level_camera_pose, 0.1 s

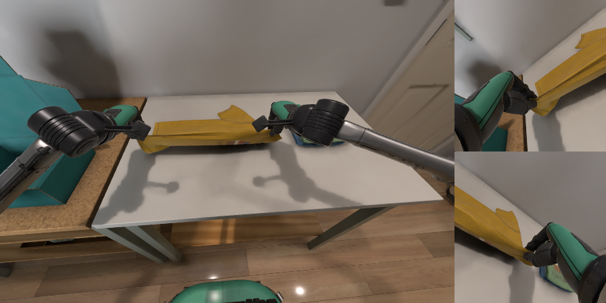R 139 326 381, -3 95 32, -6 -32 95, 0, tips 14 36 125, 19 50 125, 5 50 127, -12 47 122, -28 49 109. L -243 325 354, -2 95 32, 5 32 -94, 0, tips 15 -37 125, 22 -49 125, 2 -47 125, -12 -47 122, -28 -49 109. Base. Camera 422, 1 75 66, 100 -1 0
R535582345497595532494468595000t500500500i500500500m500500500r500500500l500500500 L439581338498595532505532406000t500500500i500500500m500500500r500500500l500500500 B500500500

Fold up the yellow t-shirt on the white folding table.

R535584343497595530494470595000t504530487i500484493m500489494r500501500 L439583336499595531506531405000t503471487i498514494m502508496
